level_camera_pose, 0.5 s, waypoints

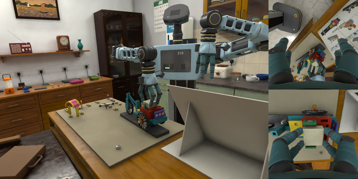R 61 245 785, 2 100 1, 54 0 -84, 43, tips 19 -29 131, 19 30 131, -19 30 131, -19 -30 131. L 302 124 763, -9 100 2, -18 0 -98, 112, tips 19 66 131, 19 -66 131, -19 -66 131, -19 66 131. Base. Camera 404, -1 23 97, 100 6 0
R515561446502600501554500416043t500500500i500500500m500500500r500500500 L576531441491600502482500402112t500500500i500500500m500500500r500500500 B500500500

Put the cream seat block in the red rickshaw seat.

R515564446502600501554500416029t500513497i500479494m500480494r500519494 L576531441492600502481500402112m500499500
